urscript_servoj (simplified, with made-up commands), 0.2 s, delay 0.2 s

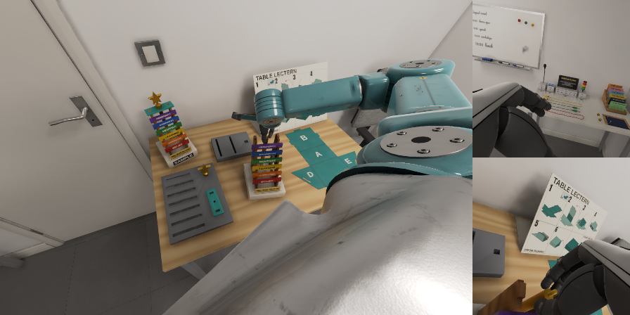R joints 57 80 -75 126 39 -93 115, 369 -441 1023, 0 0 -100, 42 -91 0, 15, tips 15 31 124, 21 61 125, 4 62 125. L joints 26 119 -5 138 -118 89 -22, 381 484 1344, 75 14 -64, 15 -99 -4, 96, tips 15 12 123, 21 -106 124, 4 -106 125. Torso joints 427. Base. Head -42 51. Camera 91 -51 1478, 47 -42 -77, -67 -75 0
right: servoj([1.0017, 1.3943, -1.3107, 2.2025, 0.6823, -1.6220, 2.0130])
right: rq_move(216)
right: set_thumb([0.015, 0.031, 0.124])
right: set_index([0.021, 0.061, 0.125])
right: set_middle([0.004, 0.062, 0.125])
left: servoj([0.4586, 2.0722, -0.0915, 2.4003, -2.0598, 1.5591, -0.3852])
left: rq_move(0)
left: set_thumb([0.015, 0.012, 0.123])
left: set_index([0.021, -0.106, 0.124])
left: set_middle([0.004, -0.106, 0.125])
set_torso([0.427])
set_base([0.000, 0.000, 0.0000])
set_head([-0.7290, 0.8865])

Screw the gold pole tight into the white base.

right: servoj([0.9077, 1.6878, -1.3332, 2.2173, 0.6568, -0.8144, 1.2531])
right: rq_move(209)
right: set_thumb([0.015, 0.030, 0.124])
right: set_index([0.021, 0.063, 0.125])
right: set_middle([0.004, 0.064, 0.125])
left: servoj([0.4554, 2.0722, -0.0890, 2.3995, -2.0598, 1.5596, -0.3845])
set_base([0.000, 0.000, 0.0001])
